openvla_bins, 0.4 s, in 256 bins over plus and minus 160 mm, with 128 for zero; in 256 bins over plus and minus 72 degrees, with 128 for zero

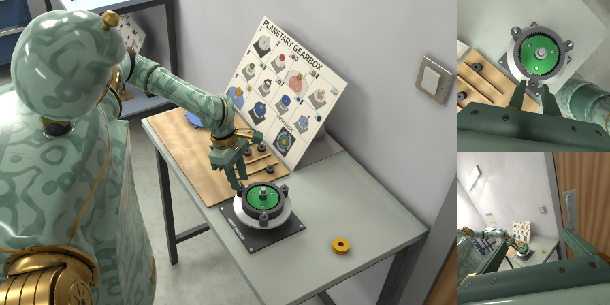R 137 216 571, 32 -60 73, 94 27 -20, 110. L 27 72 1317, 27 80 53, -52 59 -62, 31. Base. Camera 1867, 0 -73 -69

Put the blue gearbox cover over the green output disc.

128 128 128 128 128 128 255 119 94 147 129 118 116 110 128 128 128
